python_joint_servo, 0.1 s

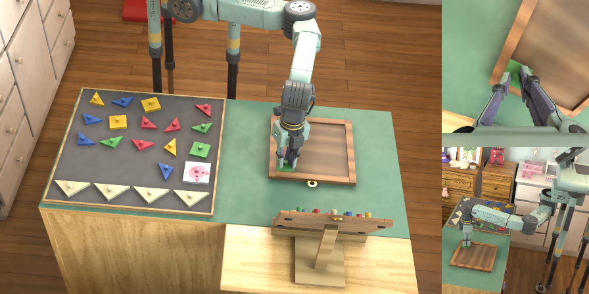R joints -76 96 85 83 84 96 146, 708 326 778, 0 0 -100, -45 89 0, 19. Torso joints 524. Base. Camera 1782 208 2022, -66 -4 -75, -9 100 3
arm.servo_j([-1.321, 1.682, 1.487, 1.442, 1.470, 1.667, 2.542])
arm.gripper.move(0.019)
torso.move(0.524)
base.move(0.000, 0.000, 0.000)

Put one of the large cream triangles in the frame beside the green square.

arm.servo_j([-1.320, 1.690, 1.480, 1.438, 1.463, 1.675, 2.543])
